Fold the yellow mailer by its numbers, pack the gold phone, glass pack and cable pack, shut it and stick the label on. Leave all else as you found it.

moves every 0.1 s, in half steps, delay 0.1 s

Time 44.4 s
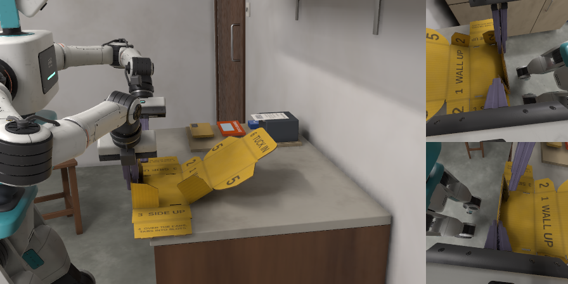C518 R449616524493587549599500515003e429558420 L455606557503587450401495485000e419549658

L554484574499500508500
L555492576499500508500
L555496576499500508500
L555500574499500508500
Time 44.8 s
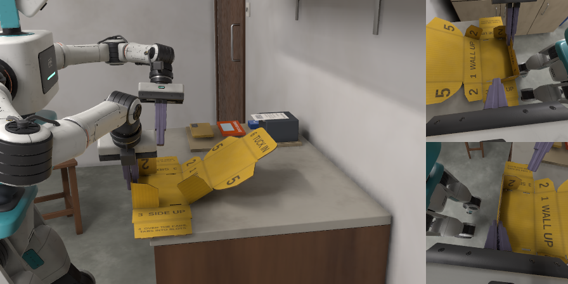C518 R449616524493587549599500515003e429558420 L467603573498586449402489485000e415549661

L558516567499500508500
L560534561499500508500
L561548553499500508500
L561554542500500506500
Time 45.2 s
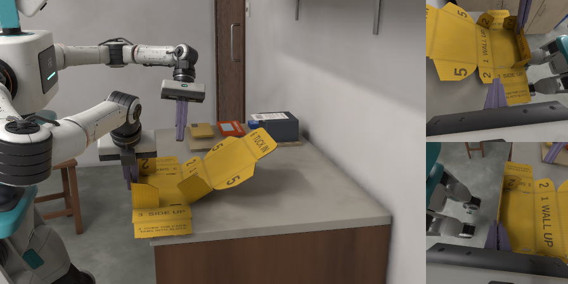C518 R449616524493587549599500515003e429558420 L480609587492585447403482486000e419553657

L563560519
L563558492502500501500
L543544454
L518524430503498499500e525504462
